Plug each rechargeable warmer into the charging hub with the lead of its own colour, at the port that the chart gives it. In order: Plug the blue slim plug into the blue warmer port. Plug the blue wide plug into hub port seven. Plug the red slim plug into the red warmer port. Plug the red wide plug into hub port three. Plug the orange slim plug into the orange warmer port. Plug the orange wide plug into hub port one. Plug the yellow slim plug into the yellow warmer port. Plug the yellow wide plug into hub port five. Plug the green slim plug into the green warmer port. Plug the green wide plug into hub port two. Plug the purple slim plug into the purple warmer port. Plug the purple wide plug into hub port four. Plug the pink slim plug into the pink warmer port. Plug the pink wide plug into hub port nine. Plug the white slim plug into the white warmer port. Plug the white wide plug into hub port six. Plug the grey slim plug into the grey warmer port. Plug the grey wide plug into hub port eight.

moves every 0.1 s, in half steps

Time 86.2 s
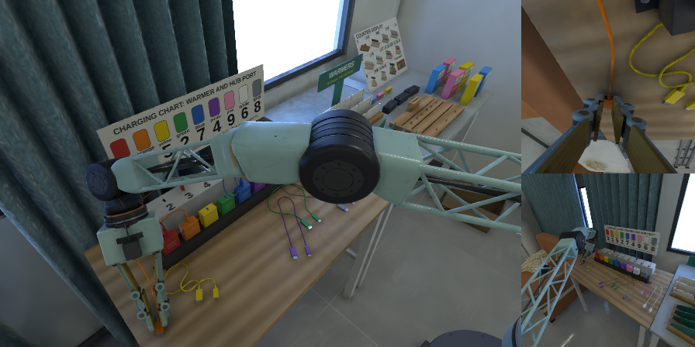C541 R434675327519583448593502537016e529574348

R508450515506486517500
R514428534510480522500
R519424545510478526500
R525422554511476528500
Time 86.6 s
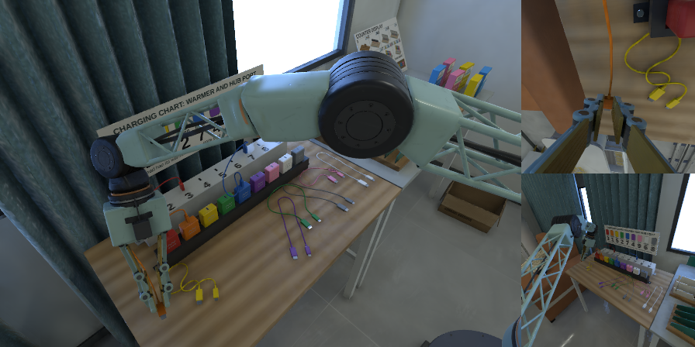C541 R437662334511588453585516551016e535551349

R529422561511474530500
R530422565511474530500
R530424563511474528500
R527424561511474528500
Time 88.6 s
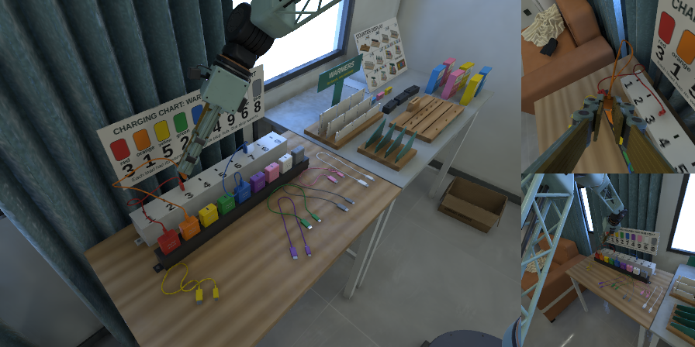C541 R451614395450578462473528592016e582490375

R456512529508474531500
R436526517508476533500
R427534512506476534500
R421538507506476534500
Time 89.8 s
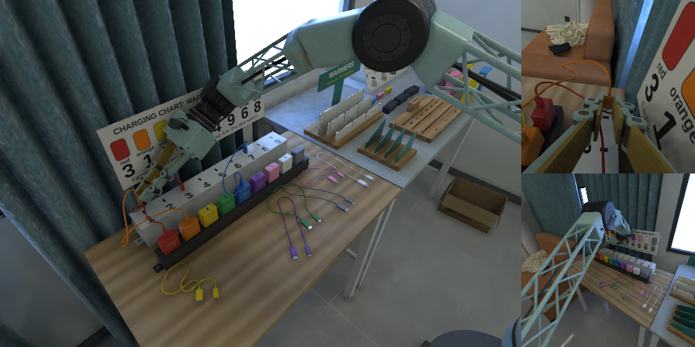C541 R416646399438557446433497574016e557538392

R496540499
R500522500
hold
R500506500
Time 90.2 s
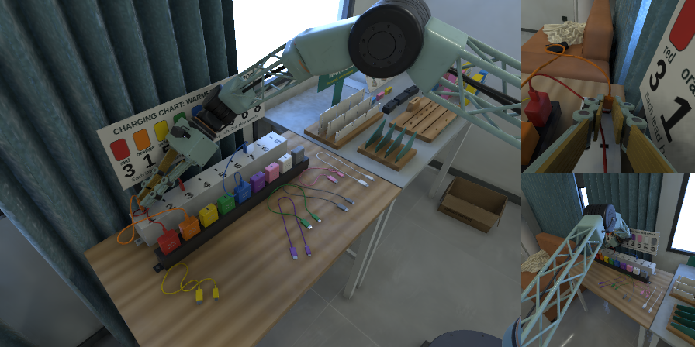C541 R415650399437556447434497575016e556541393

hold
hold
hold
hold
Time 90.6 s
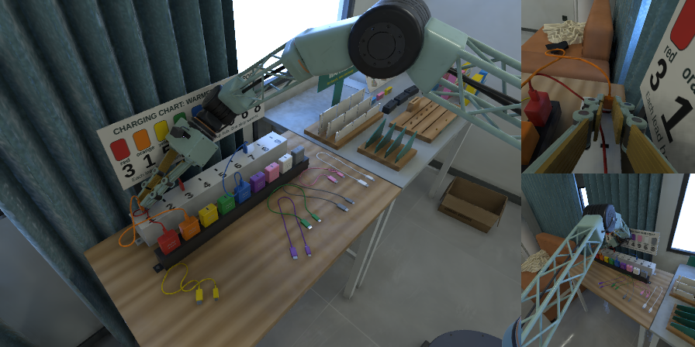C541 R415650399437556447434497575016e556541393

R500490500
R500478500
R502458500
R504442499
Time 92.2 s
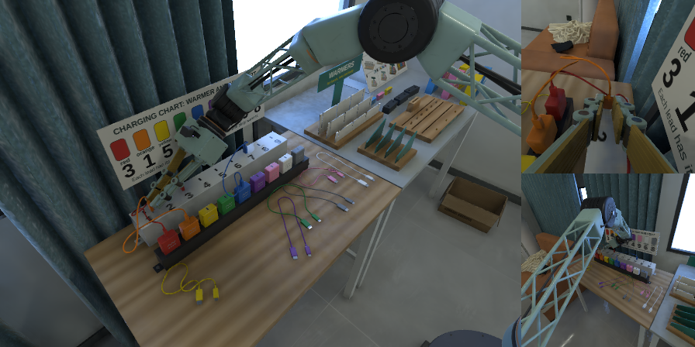C541 R422649398438557446433497574016e559535393

R459506510
R467502508
R479502505
R489500505
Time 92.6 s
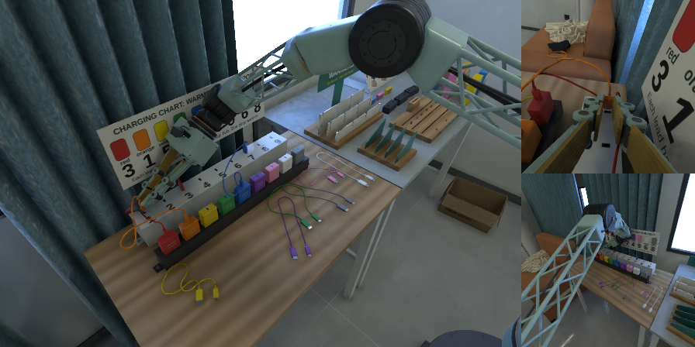C541 R416650399437557446433497574016e556541393

hold
hold
R500500500
hold
hold
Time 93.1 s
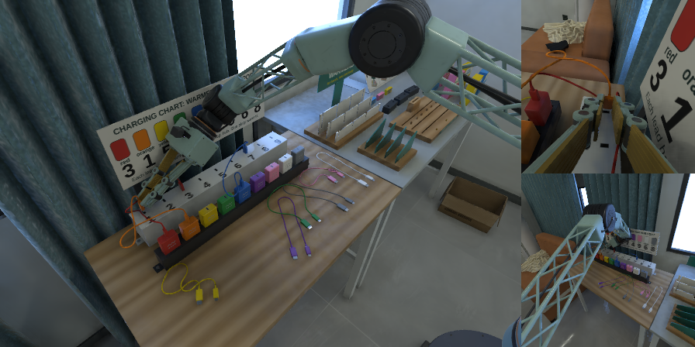C541 R415650399437556447434496575016e556541393

R500504500
R500510498
R500514498
R500516500
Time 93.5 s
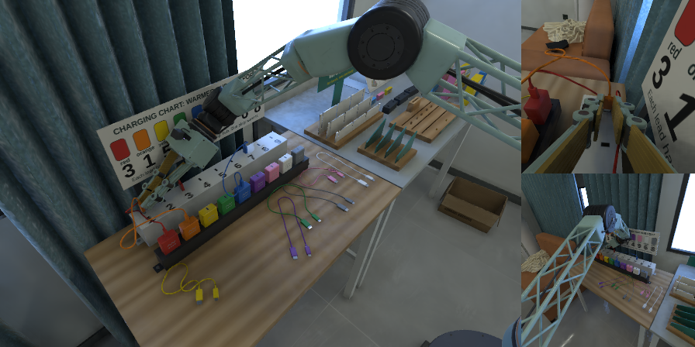C541 R415651399437556447434496575016e556542393

R502514500
R500516500
hold
R500514500
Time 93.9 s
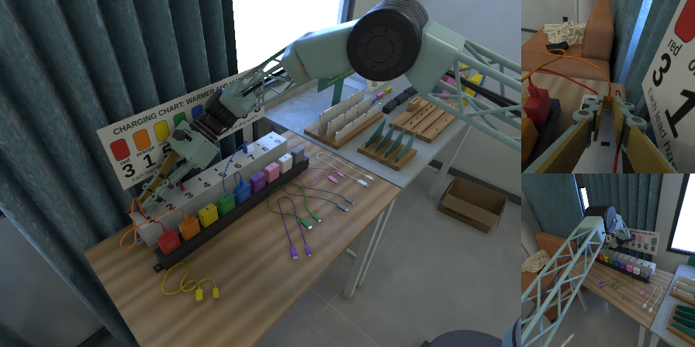C541 R416652399436555446434496575016e556543393

hold
hold
R500518498
R500522498
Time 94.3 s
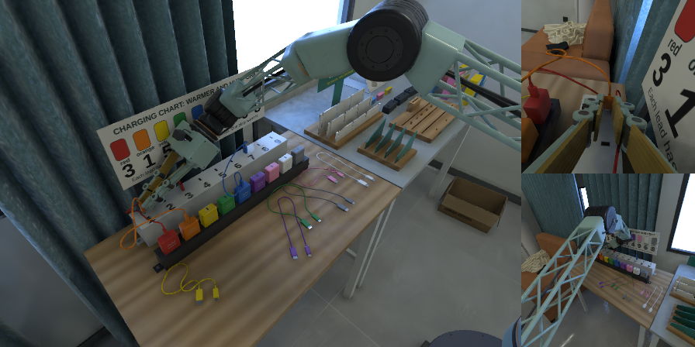C541 R416652399436555446434496575016e555543393

R500526498
R500530500
hold
hold
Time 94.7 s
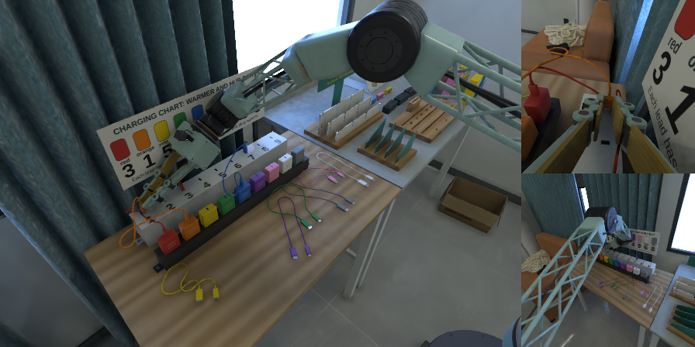C541 R416652399436554445433496574016e556544394

hold
R497522495506502490500
R495516495507502488500
R494510493511502485500
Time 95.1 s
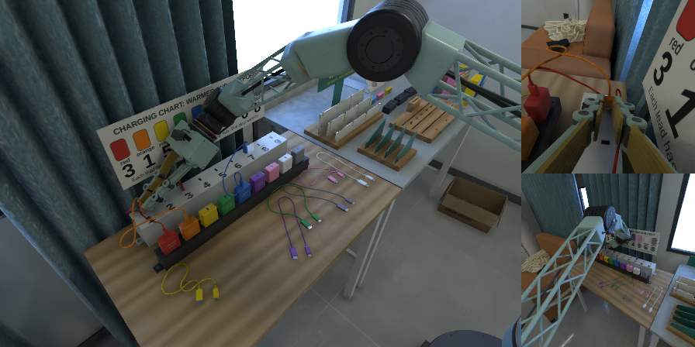C541 R416652399437557447433496574016e555543393

R494504493509502487500
R494506493506502492500
R497510495
R497512497
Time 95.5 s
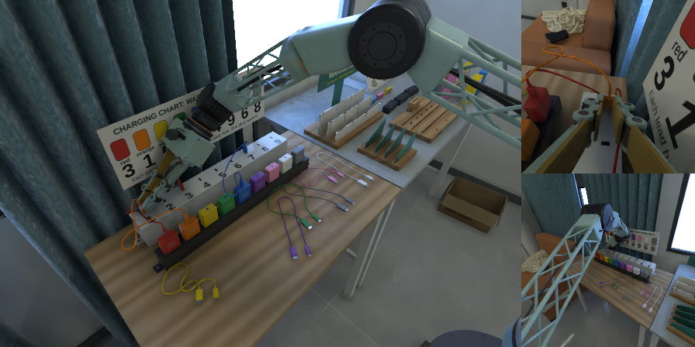C541 R415652399440562450434496575016e555541390

hold
hold
hold
hold
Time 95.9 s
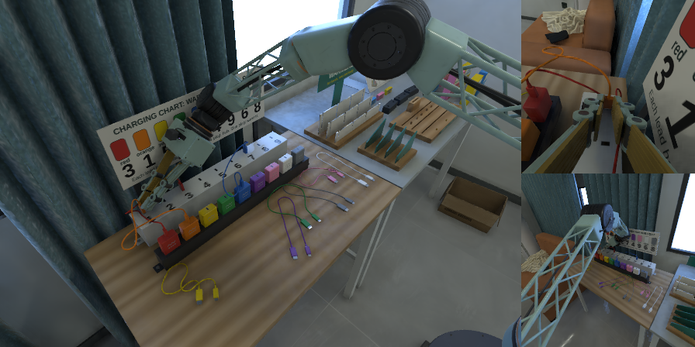C541 R415652399440562450434496575016e555541390

R497508497503500497500
R497506495
R497510495505500495500
R499516496
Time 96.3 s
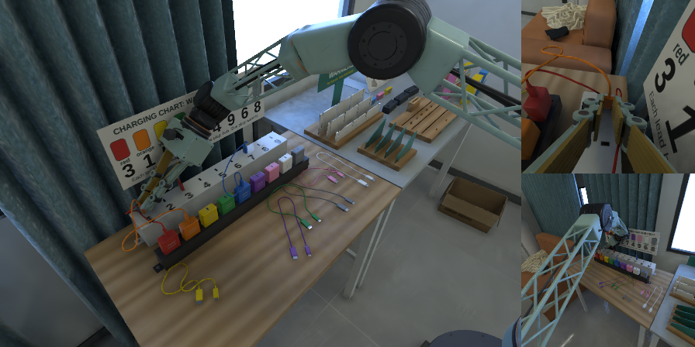C541 R415652399441565451434496575016e554540389

R497520497
R497524497
hold
hold
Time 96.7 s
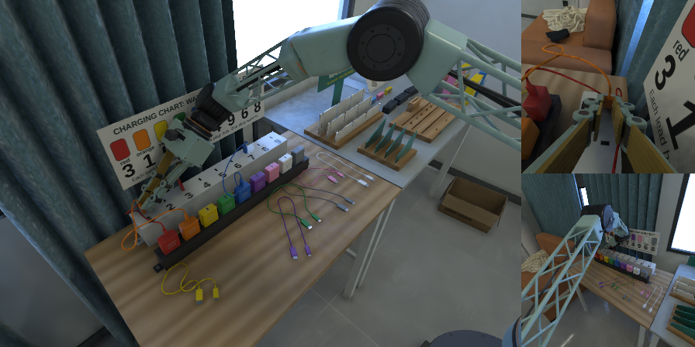C541 R415653399441564450433496575016e554542390

hold
hold
hold
R499514496
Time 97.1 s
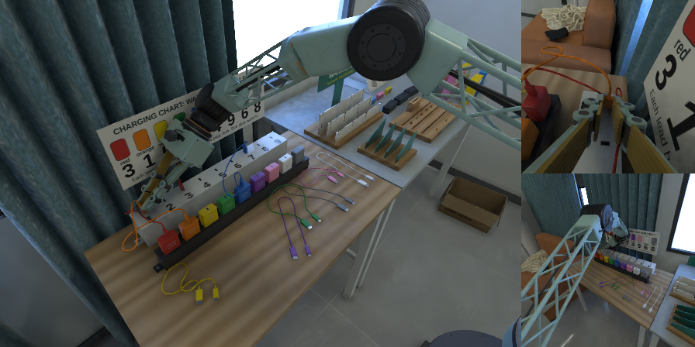C541 R415653399441564451434496575016e554541390

R499510496
R499506496
R499502496501500498513
hold
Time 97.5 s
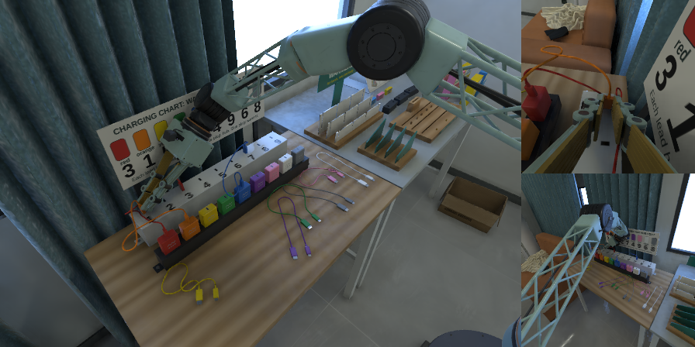C541 R415653399441565451434496575016e554541390

R500502498
hold
hold
hold
R500500500
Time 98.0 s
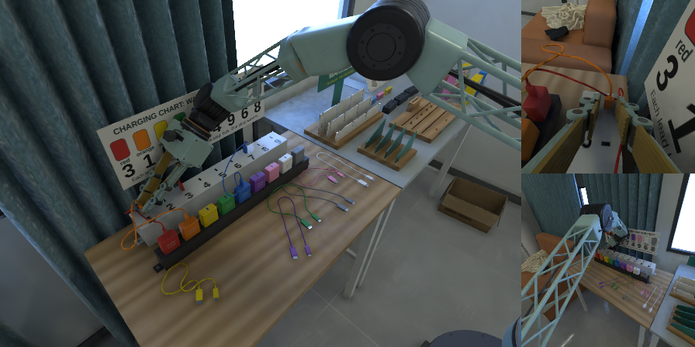C541 R415653398442565451434496575029e554541389

R505494505
R513486511
R528470522
R536458530
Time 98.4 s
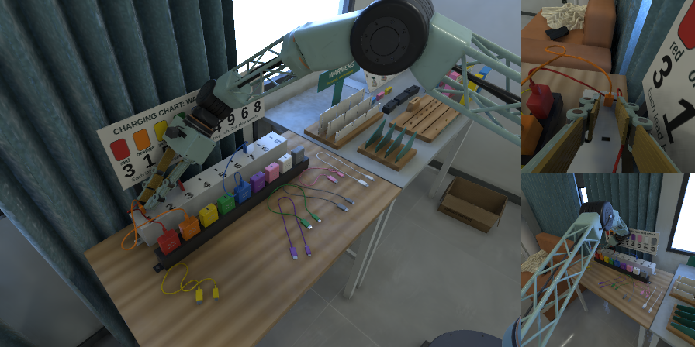C541 R416651400441565451434496575029e556538390

R536456528
R526470523
R513486511
hold
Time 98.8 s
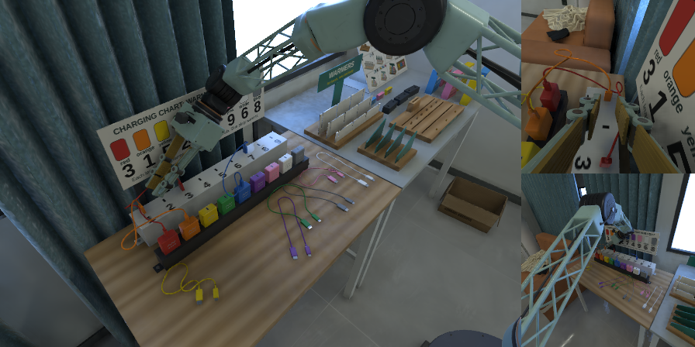C541 R423644405441565452434496575029e561531393

hold
hold
R502498500
R507490496500502498500
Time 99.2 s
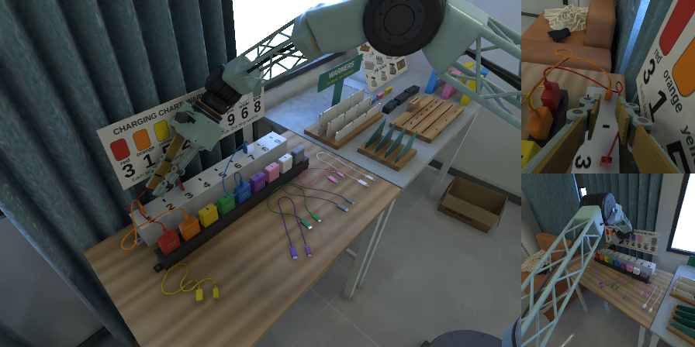C541 R423644405442565451434496575029e561532393

R515476494499504496500
R528454487498508492500
R537440481497512488500
R543436473494516483500
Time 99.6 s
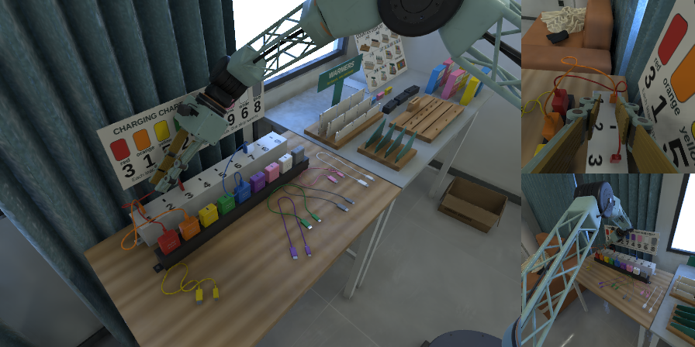C541 R428636403441566454438500579029e565520389

R544444469492520477500
R539458466491524473500
R534470461491526473500
R532482461491528471500
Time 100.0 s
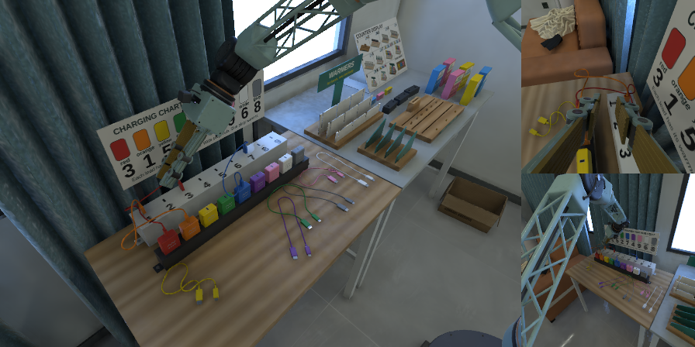C541 R436626396444572459454514588029e571505381

R529484460491528469500
R530480462491528469500
R530482462491528469500
R530482462491528471500
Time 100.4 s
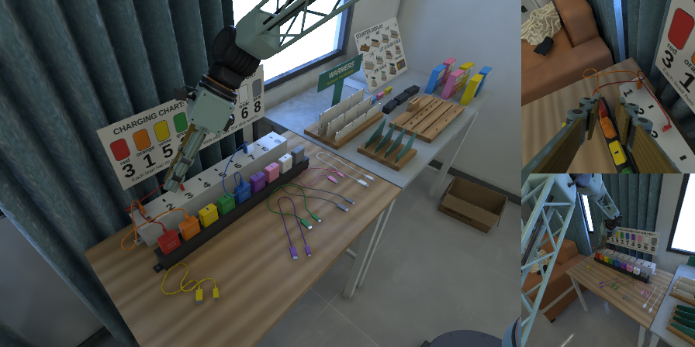C541 R443623389450579465477527594029e575495372

R528484462491528471500
R526490465491528471500
R525496465491528471500
R522506470489528472500
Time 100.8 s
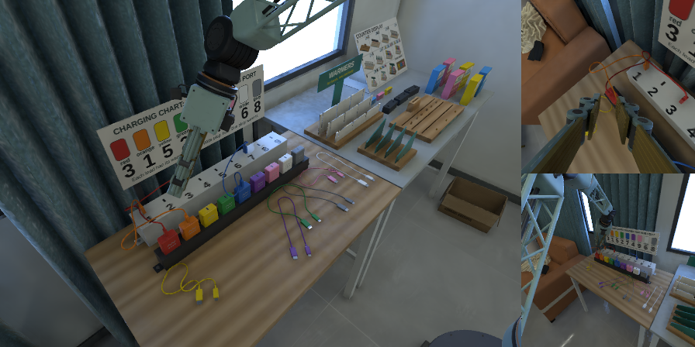C541 R448620381459586469503535594029e577490365

R518514471489528472500
R516522473489528472500
R515526476489528472517
R517526475489528472500
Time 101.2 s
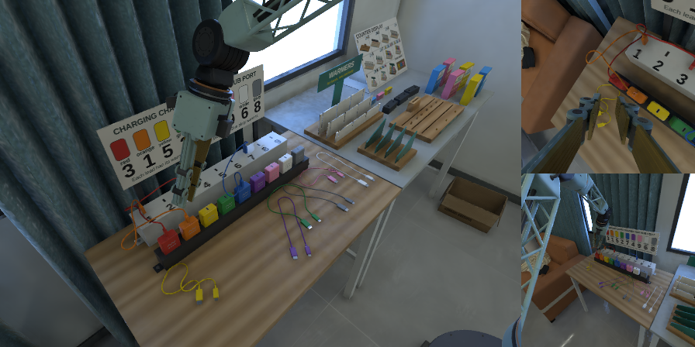C541 R452624376469590470529539587029e574491362

R515528476489528472500
R515526476491528473500
R515528478491528473500
R517528475490528474500
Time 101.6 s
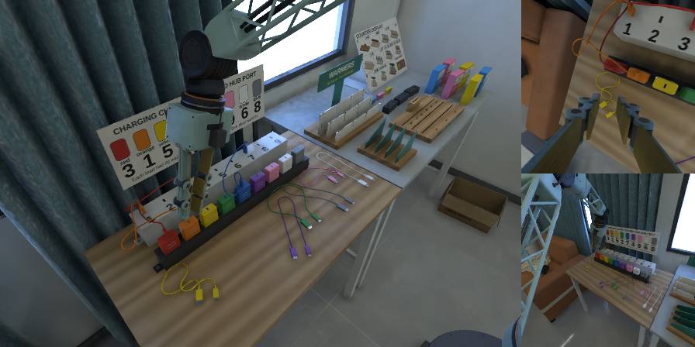C541 R455630371480593469554537576038e569495360

R515526476490528474500
R515526476489528472500
R517528475489528472500
R515530478490528474500
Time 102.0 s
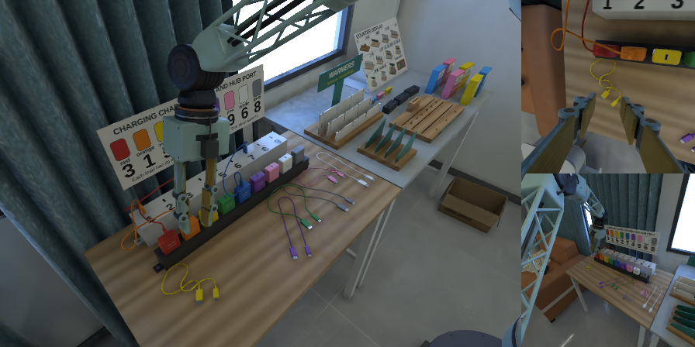C541 R458635366491593465574530560046e564501360

R517532477490528474500
R514542480488528474500
R514550482488528474500
R513566485490530474500
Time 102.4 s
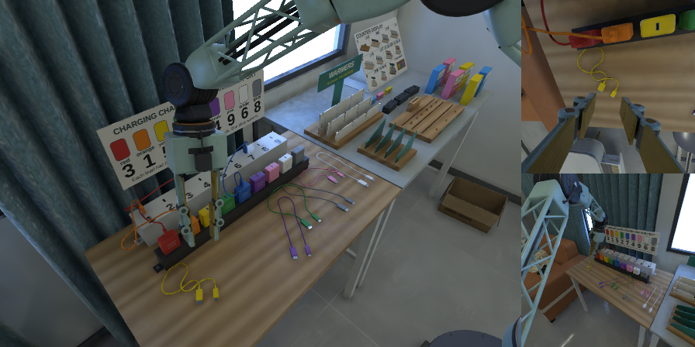C541 R461642362499592460588520543046e559509361

R510576483490528474500
R509578487490526478500
R510570489491522480500
R506548492492518485500
